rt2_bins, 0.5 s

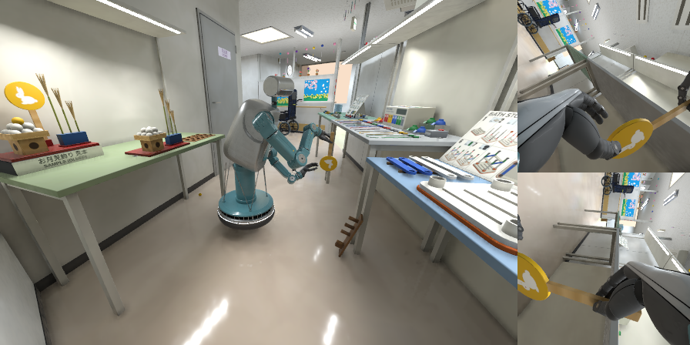R 626 115 740, 82 2 -58, 12 97 20, 2, tips 15 37 124, 21 54 126, 3 55 126. L 548 160 527, 91 -20 36, -15 -98 -17, 46, tips 16 -15 124, 21 -78 125, 4 -75 125. Base. Camera 356 -1312 1036, -17 91 -37, 98 18 -1

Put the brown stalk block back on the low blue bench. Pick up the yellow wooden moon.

0 128 128 128 128 128 128 255 128 128 128 128 128 128 128 128 128 160 119 140 126 128 128 157 128 126 128 128 130 129 128 131 128 128 128 128
